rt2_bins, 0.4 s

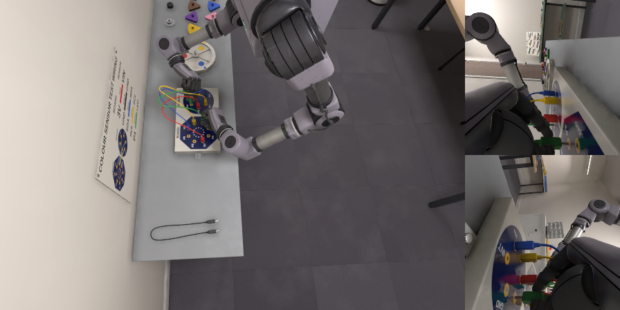R 234 -74 862, 26 74 -62, -83 50 25, 0, tips 15 36 124, 21 58 126, 5 45 63, -12 43 56, -28 40 51. L 203 36 860, 65 -45 -62, 38 89 -25, 0, tips 15 -36 123, 21 -57 126, 5 -45 63, -12 -43 56, -28 -40 51. Base. Camera 279 571 1812, -15 -35 -92, -97 25 6

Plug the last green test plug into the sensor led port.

0 128 127 124 131 132 128 255 129 133 126 128 123 126 128 128 128 128 128 129 128 128 129 129 129 124 124 131 128 255 128 130 129 128 127 129 128 128 127 128 128 128 128 128 128 128 128 128
